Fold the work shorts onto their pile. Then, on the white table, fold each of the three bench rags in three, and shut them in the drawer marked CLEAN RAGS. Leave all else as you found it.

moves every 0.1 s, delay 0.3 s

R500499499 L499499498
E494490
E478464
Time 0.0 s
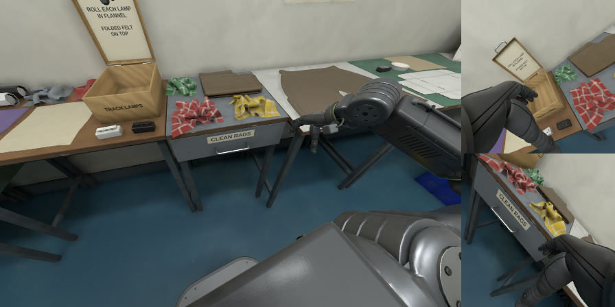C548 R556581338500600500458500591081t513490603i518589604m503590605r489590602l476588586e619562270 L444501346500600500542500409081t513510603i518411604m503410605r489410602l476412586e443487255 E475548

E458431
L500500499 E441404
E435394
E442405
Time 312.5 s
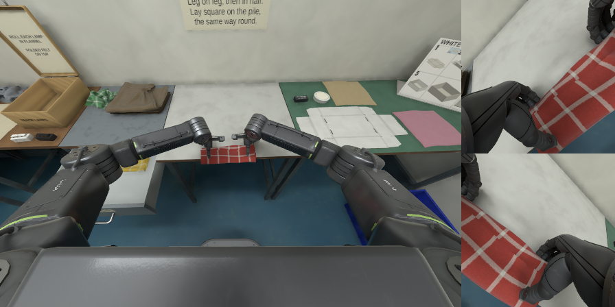C556 R518644354501597474497526597061t513502604i518576605m503576606r490577602l477577591e579586296 L475644351501597474504474403062t513498604i518423606m503424605r490423602l477423591e414582296 E500556

R500485497510500501500t500507500i500497500m500498499r500494500l500496500 L499485498510501500500t499494500i500506500m500505500r500505500l499502500
R501485495514500501500t500503500i500496500m500496500l499500499 L498485496514501501500t499495500i500505500m500503500r500504500l499499499
R502487489518499501500t500504500i500495500m500495500r500496500l499502498 L497487491518501501500t500495500i500501500r500506500l499503498
R503491482520499501500t500504500i500495500m500495500l499503498 L497491486520501501500t500499500i500501500r500502500l499497499
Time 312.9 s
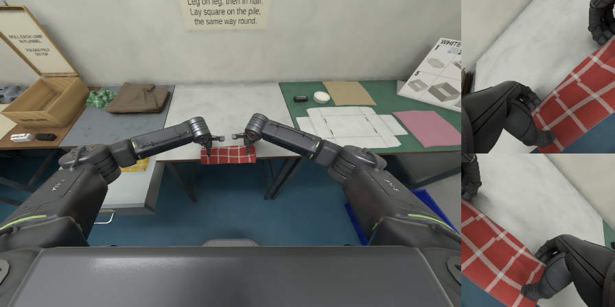C556 R518641354501598479497521598053t513507605i518572605m503573605r490570602l478569593e580585295 L475642351501598479503479402046t513491604i518433605m503433605r490432602l478431593e412582295 E500556

R504494477522499501500i500499500m500499500l500499498 L496494481522501501500t500498500i500501500l499500498
R505496473522499501500t500509499i500496500m500498500 L497496477522501501500t500492500i500505500m500503500l500500499
R505498472523498501500t500501500i500499500m500499500l500498500e521510476 L497499475522502500500t500497500i500501500m500501500
R505501472523498501500t500506500i500495500m500497500 L498501475522502500500t500501500
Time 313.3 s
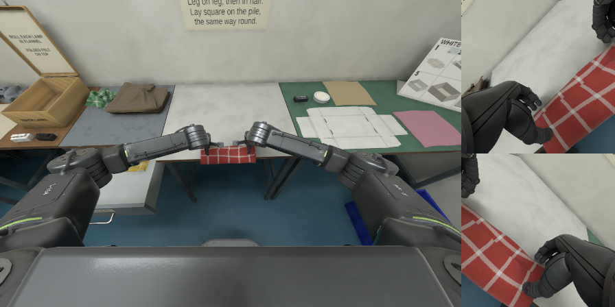C556 R519638351500600499496501600042t513512605i517566605m503567605r490566602l477569592e587587291 L473638349499600500503500400041t513487604i517434605m503434605r490435602l477431592e406583291 E500556

R505503473523498502500t500497500i500501500m500499500 L498503474523502500500m500499500
R504506473522498502500i500501500 L498506473523502500500e490515478
R504508475522498502500 L497507475523502500500
R504509478522498502500 L497509477523502500500e495519475
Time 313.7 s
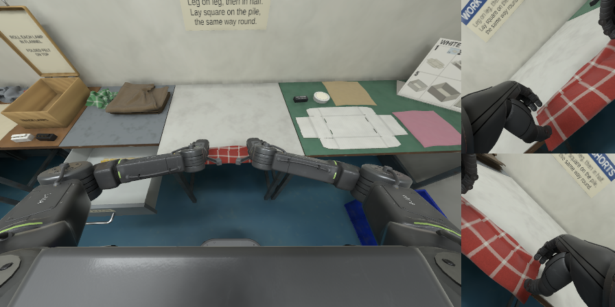C556 R521638343499597525494475597034t513517604i517563605m503565605r490566602l477568592e593591283 L472638342499597524501524403038t512485604i517435605m503435605r490434602l477433592e402588284 E500556

R504511483523498502500 L498511482522502500500e498524472
R504513487523499502500 L498514487522502500500e502527469
R503517491523499502500 L498516491523501500500e506528469
R502518493523500502500 L497518493523500500500e509528470
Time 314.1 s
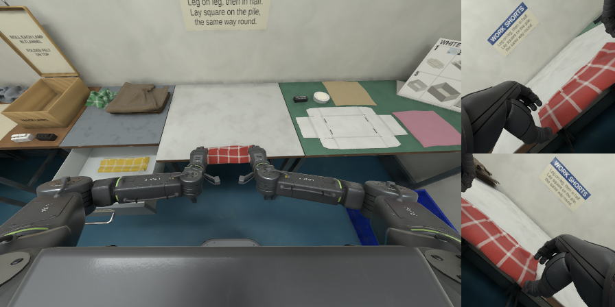C556 R522641338496588547493453588039t513514604i517565605m503565605r490566602l477567592e597596274 L471641336500588548499548412039t512486604i518435605m503435605r490434602l477433592e400593277 E500556

R502518494523500502500e489523478 L498518493523500500500e512527472
R502516495522500502500e487524476 L499516494522501499500e514525474
R501512499519499501500e486521480 L499512499519501500500e514520481
R500508505515499501500e487515488 L499508505516500500500e513515488
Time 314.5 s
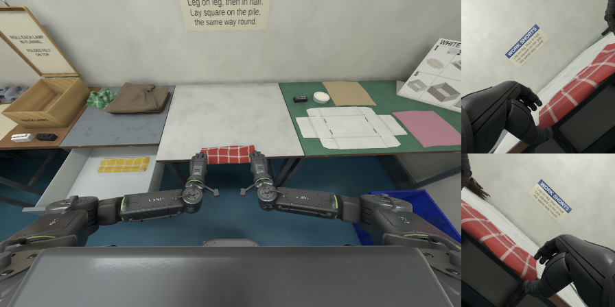C556 R523646336494573568495432573039t513514604i517565605m503565605r490566602l477567592e595602268 L471646334501574568499568426039t512486604i518435605m503435605r490434602l477433592e402602267 E500556

R500505514512500501500 L498505515513500500500e514512494
R500503522510500501500 L498503522510500500500e515511498
R500502524508500501500 L498502524508500500500e513508501
R500501521506500500500 L499501520506500500500
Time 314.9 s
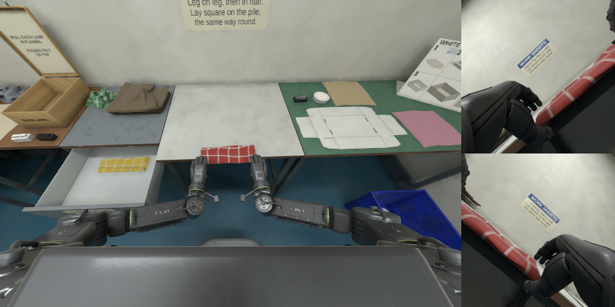C556 R523648338493560580495420559039t513514604i517565605m503565605r490566602l477567592e590608264 L470648336501559580499580441039t512486604i518435605m503435605r490434602l477433592e406608262 E500556

R499499514 L499500513
hold
R500499502
L500499500
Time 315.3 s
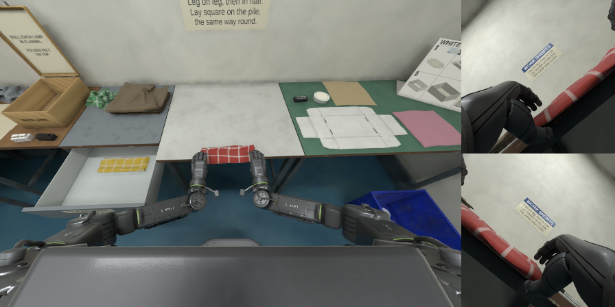C556 R523649345493553584496415553039t513514604i517565605m503565605r490566602l477567592e587609266 L470649343501553585499585447039t512486604i518435605m503435605r490434602l477433592e410610263 E500556

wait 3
R500499499t500502500i500497500m500498500r500497500l500497500 L500499499t500497500i500502500m500503500r500503500l500503500
R500498498t500505500i500495500m500495500r500495500l500495500 L500498498t500495500i500504500m500505500r500505500l500505500
Ri500495500r500495500 Li500504500
R499497498t500504500i500495500m500495500r500495500l500495500 L500498498t500496500i500504500m500505500r500505500l500505500
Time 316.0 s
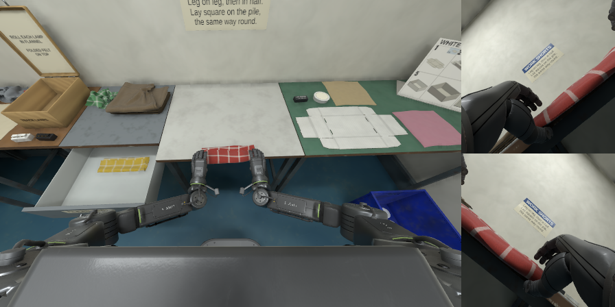C556 R523649346493553584495415553039t513514604i517565605m503565605r490566602l477567592e586609266 L470649344501553585499585447038t512486604i518435605m503435605r490435602l477433592e410610263 E500556

Rt500503500i500495500m500495500r500495500l500495500 L500497498t500496500i500504500m500505500r500505500l500505500
R500497498t500503500i500494500m500495500r500495500l500495500 Li500504500m500505500r500505500l500505500
Rt500503500i500494500m500495500r500495500l500495500 L500497498t500496500i500504500m500505500r500505500l500505500
R500497498t500504500i500494500m500495500r500495500l500495500 Lt500496500i500504500m500505500r500505500l500505500
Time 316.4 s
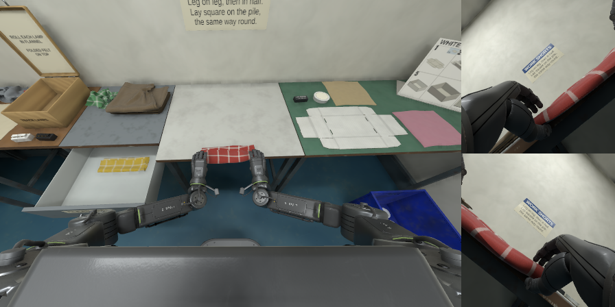C556 R523648345493553584495415553027t513518604i517558605m503559605r490559602l477560592e587608266 L470648344501553585499585447027t513481604i517441605m503442605r490441602l477440592e410610263 E500556

Ri500494500m500495500r500495500l500495500 L500497498t500496500i500504500m500505500r500505500l500505500
R500497498t500504500i500494500m500495500r500495500l500495500 Lt500496500i500504500m500505500r500505500l500505500
Rt499504500i500494500m500495500r500495500l500495500 L500497498t500496500i500504500m500505500r500505500l499505500
R500498498t499504500i500494500m500495500r500495500l500495500 Lt500496500i500504500m500505500r500505500l500505500
